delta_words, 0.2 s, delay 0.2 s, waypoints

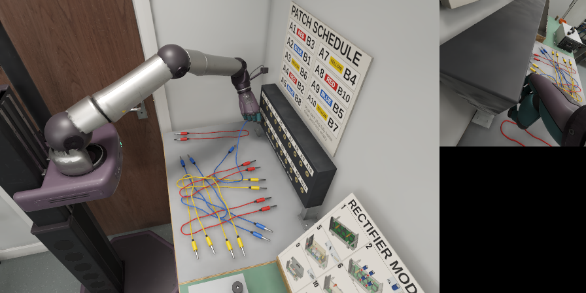R 150 719 925, 26 95 19, 19 14 -97, 0, tips 15 37 106, 18 59 109, 6 45 63, -10 43 56, -22 42 51. Base. Camera 836, -1 69 73, 100 1 0

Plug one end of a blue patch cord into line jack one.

R right 3 tipaway 1 cw 1 tipright 6 open 1t508528479i508472476m500500500r500500500l500500500 B500500500
